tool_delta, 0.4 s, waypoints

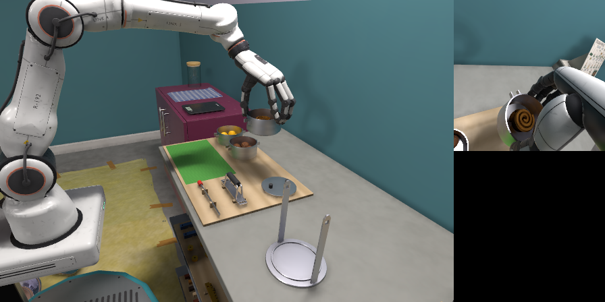R 118 285 830, 0 100 0, 91 0 -40, 102, tips 21 6 177, 30 130 178, 6 130 178, -18 125 172, -38 122 156. Base. Camera 508, 0 45 89, 100 0 0

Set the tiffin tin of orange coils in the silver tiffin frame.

R437535467499500469485t500515500i499491501m500492499r500501500l499506499 B500499500
